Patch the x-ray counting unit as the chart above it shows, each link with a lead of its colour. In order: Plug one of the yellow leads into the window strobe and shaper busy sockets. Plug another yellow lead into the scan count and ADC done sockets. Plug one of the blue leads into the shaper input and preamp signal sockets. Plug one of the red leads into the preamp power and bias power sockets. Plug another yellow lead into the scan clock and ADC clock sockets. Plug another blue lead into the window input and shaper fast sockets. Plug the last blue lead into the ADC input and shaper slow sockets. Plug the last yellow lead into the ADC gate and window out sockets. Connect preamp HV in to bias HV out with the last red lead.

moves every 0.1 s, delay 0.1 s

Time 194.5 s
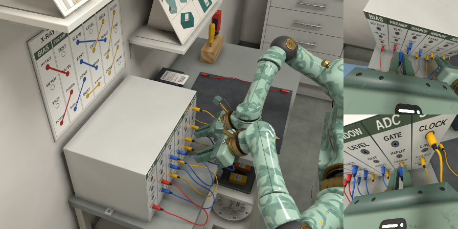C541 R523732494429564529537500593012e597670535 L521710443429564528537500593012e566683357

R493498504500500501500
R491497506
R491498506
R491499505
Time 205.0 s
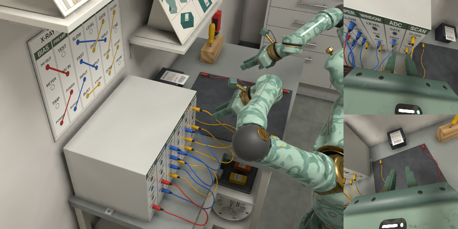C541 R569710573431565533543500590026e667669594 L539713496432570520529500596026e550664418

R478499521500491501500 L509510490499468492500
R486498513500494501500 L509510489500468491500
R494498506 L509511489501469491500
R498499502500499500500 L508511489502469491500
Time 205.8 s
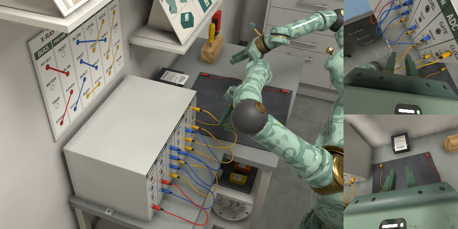C541 R562710579428564526534500594026e666673596 L547722488459586470441500581026e551664436

L515510498503468497500e492515513
L517510501502467498500
L520511504502468499500
L521511506501468500500
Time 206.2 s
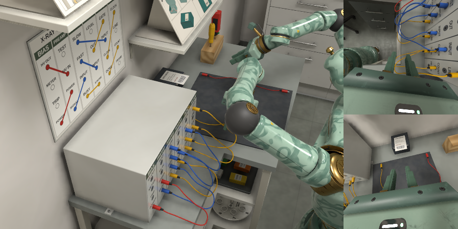C541 R562710579428564526534500594026e666673596 L552726488476588459414500550026e548669441

L523511510500468500500
L525511513500467500500e498516520
L527511516499468500500e498518520
L528510518497469500500e500518522
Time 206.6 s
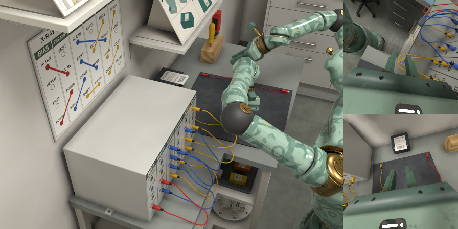C541 R562710579428564526534500594026e666673596 L563731494500588452400500500026e546678451

L529509520494470499500e503517525
L530509522491470498500e504522528
L530510523488470496500e506523529
L530509524487471493500e507523527
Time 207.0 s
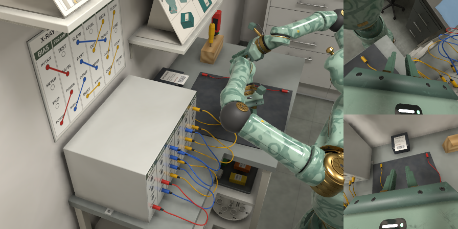C541 R562710579428564526534500594026e666673596 L574734502521582447407500463026e547683459

L531509525488472492500e505530524
L531512526489472492500
L532518526492471492500
L533523526495471493500
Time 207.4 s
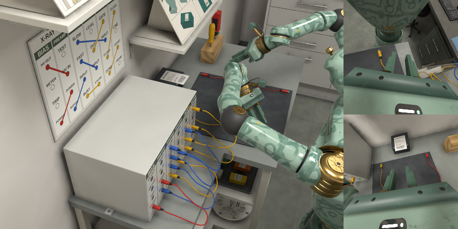C541 R562710579428564526534500594026e666673596 L588740514555567450433499425026e549701470

L531525522498474496500
L527524518500478499500
L519518513501484500500
L511512508502489500500
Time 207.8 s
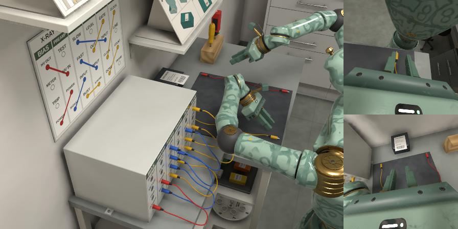C541 R562710579428564526534500594026e666673596 L599749522570564468460499409026e549719469

L505506503
L502502501501498500500
hold
hold
hold
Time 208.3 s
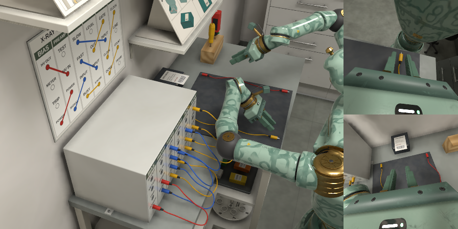C541 R562710579428564526534500594026e666673596 L600751523571565473464500407026e549722468

L502503498
L504507496500499500500
L506513494
L507518493500499500500
L506520494500499500500
